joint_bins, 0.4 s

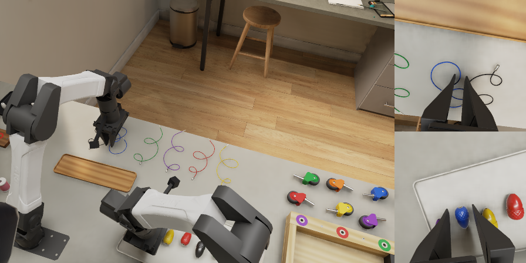R joints 77 11 118 50 104 -95, 209 -17 28, 24 -3 -97, -13 -99 0, 43. L joints 8 29 91 58 90 7, 412 242 19, 4 0 -100, 2 100 0, 18. Camera -137 -173 870, 63 13 -76, 29 -96 7

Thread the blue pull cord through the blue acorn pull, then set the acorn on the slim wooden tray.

128 129 134 119 127 128 146 128 138 119 134 129 125 61
